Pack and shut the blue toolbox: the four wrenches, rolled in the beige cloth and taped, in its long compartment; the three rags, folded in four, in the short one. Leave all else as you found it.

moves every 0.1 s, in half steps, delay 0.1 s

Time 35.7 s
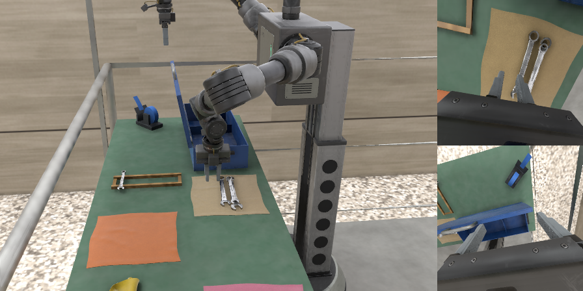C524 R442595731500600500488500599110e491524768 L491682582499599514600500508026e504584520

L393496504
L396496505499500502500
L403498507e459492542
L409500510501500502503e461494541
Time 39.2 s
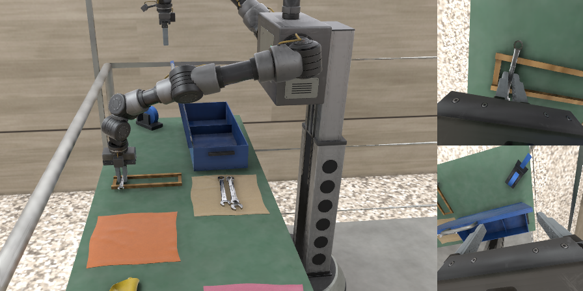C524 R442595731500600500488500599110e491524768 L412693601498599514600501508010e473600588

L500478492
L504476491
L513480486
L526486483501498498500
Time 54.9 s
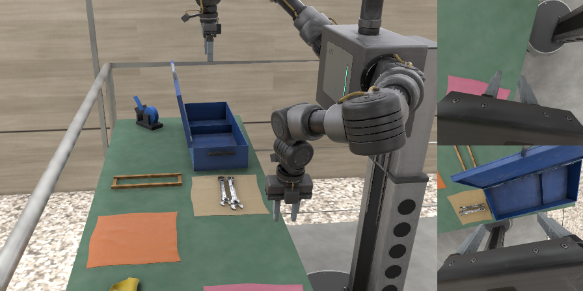C524 R490595660500600500489500599110e539524696 L543664495499599514600500508035e569572435

hold
R506510490500494500497e503494495 L498500509
R511518478502486499493e504488491 L497502519
R517524469502482499500e502486485 L495502526498500501500
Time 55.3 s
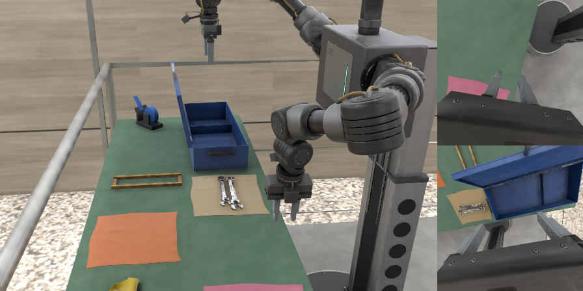C524 R491597658500600500486500599104e539524696 L542664496499599514600500508035e568572435

R519530464502478499494e500488484 L493502529
R522536459502476499500e491496482 L490502534
R523538453502472499493e483502482 L490502540498498499500
R525542448502470499500e477506477 L490502542
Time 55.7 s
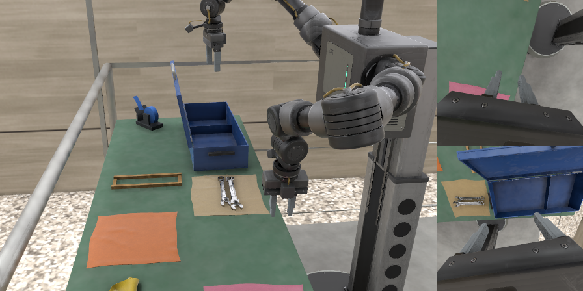C524 R495603650500600502469498595091e539521692 L541665503498599513600500508035e561572440

R527544445501468498493 L489502544
R528548443501466498500 L490504548498500501500
R530550440502464499492 L489504551498498501500
R530552442502464499500 L489504551498498499500
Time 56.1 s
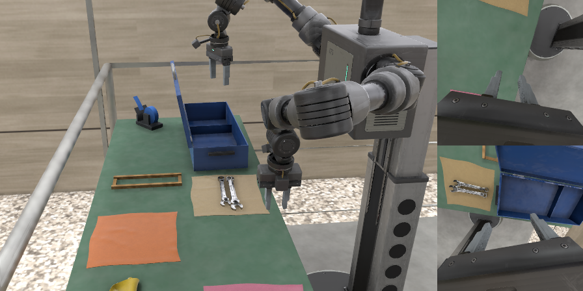C524 R501613637501600504447497585076e533523686 L539665513499599511600500509035e549572449

R532554442504464499493 L489504551
R532558442503462497500e464516441 L489504553498500501500
R531558444501462498493e468518440 L489504553498500501500
R532558448502464499500 L489506553498498501500
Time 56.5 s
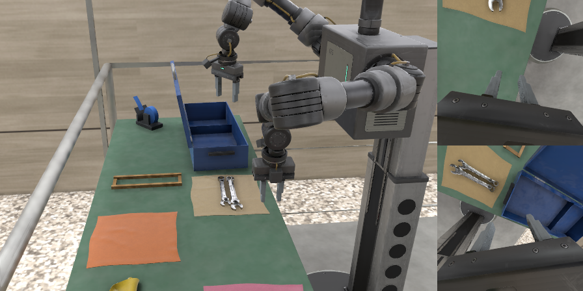C524 R507626625500600507425495566062e525527674 L536666524499600509600500510035e538572461

R533560452502464499494 L491506552496498499500
R530562457501464498500 L491506552e462498568
R527562462503464497495 L491506550498500501500
R527562468503466497500 L492508548498500501500
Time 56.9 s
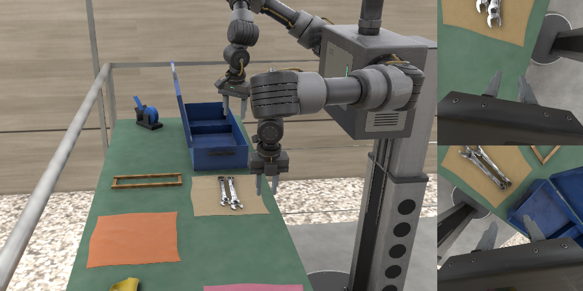C524 R514639615499600509410495544050e517533661 L534668535499600507599500511035e529572475

R526564474501470498496 L495510545498500499500
R526570483501470498500 L495514545496500499500
R526576489501470498495e477556452 L495520545
R527586491503470497500e476564450 L496530547496500501500
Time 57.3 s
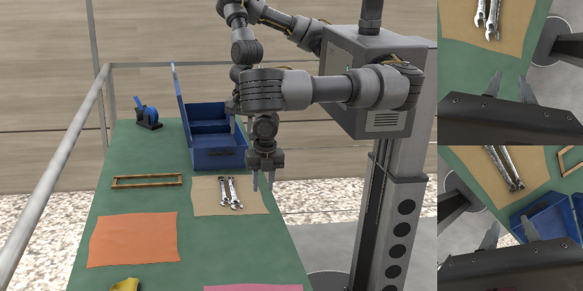C524 R519654610499599511402496521041e511544650 L533670545500600504599500511035e523574488

R527592491503470497497e477578452 L496536547
R527592491503470497500e476594465 L495540545496500499500
R523586492501474498500e480602480 L496540538
R519570495501478498500 L496532532498500501500
